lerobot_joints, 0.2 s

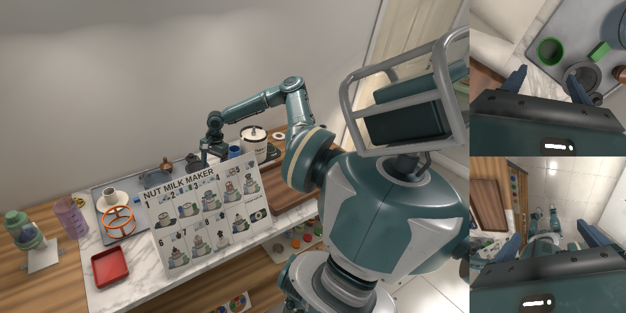R joints 160 24 -116 85 -30 106 -126, 332 -115 1419, 0 0 -100, 0 -100 0, 110. L joints 103 34 104 105 76 61 57, 71 619 987, -16 -3 -99, -16 99 0, 78. Torso joints 483. Base. Camera -530 -31 1734, 59 52 -62, 66 -75 0
{"right_j1.pos": 160.1, "right_j2.pos": 24.0, "right_j3.pos": -116.2, "right_j4.pos": 84.5, "right_j5.pos": -29.6, "right_j6.pos": 105.9, "right_j7.pos": -126.2, "right_grip.pos": 100, "left_j1.pos": 103.1, "left_j2.pos": 34.1, "left_j3.pos": 104.1, "left_j4.pos": 104.5, "left_j5.pos": 75.6, "left_j6.pos": 61.3, "left_j7.pos": 56.7, "left_grip.pos": 71, "t1.pos": 483.0, "forward.pos": 0.0, "left.pos": 0.0, "turn_left.pos": 0.0}

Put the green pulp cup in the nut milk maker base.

{"right_j1.pos": 160.1, "right_j2.pos": 24.0, "right_j3.pos": -116.2, "right_j4.pos": 84.5, "right_j5.pos": -29.6, "right_j6.pos": 105.9, "right_j7.pos": -126.2, "right_grip.pos": 100, "left_j1.pos": 102.1, "left_j2.pos": 36.9, "left_j3.pos": 104.6, "left_j4.pos": 106.0, "left_j5.pos": 76.4, "left_j6.pos": 59.7, "left_j7.pos": 54.6, "left_grip.pos": 71, "t1.pos": 483.0, "forward.pos": -0.1, "left.pos": 0.0, "turn_left.pos": 0.0}
